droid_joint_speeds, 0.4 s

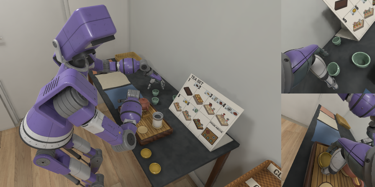R joints 60 6 -67 100 42 -70 -10, 341 173 815, 0 0 -100, 11 99 0, 54, tips 15 12 124, 24 81 125, 6 80 125, -10 43 56. L joints 54 47 -24 79 51 -57 2, 584 375 832, 0 0 -100, -99 10 0, 96, tips 15 12 123, 24 -105 125, 6 -106 125, -10 -40 66. Torso joints 441. Base. Camera 185 -762 1636, 19 79 -59, 98 -21 3

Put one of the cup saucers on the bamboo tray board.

[0.00, 0.00, 0.00, 0.00, 0.00, 0.00, 0.00, 0.31, -0.001, -0.040, 0.001, 0.001, 0.029, 0.000, 0.000, 0.034, 0.003, 0.000, -0.004, 0.008, 0.00, 0.00, 0.00, 0.00, 0.00, 0.00, 0.00, 0.00, 0.000, 0.000, 0.000, 0.000, 0.000, 0.000, 0.000, 0.000, 0.000, 0.000, 0.000, 0.000, 0.000, 0.000, 0.000, 0.000]
